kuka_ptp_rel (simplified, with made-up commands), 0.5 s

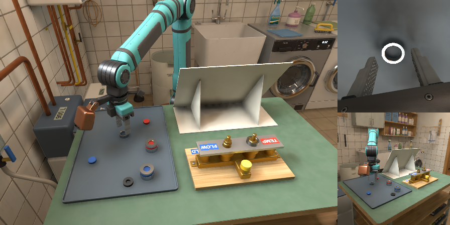R joints 33 1 108 0 71 22, 554 -323 875, 0 0 -100, 82 57 0, 52. Base. Camera 1201 -222 1392, -81 10 -58, 12 99 0

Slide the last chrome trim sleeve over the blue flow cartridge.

PTP_REL {A1 0.11, A2 0.01, A3 -0.03, A4 0.26, A5 0.17, A6 -0.19}
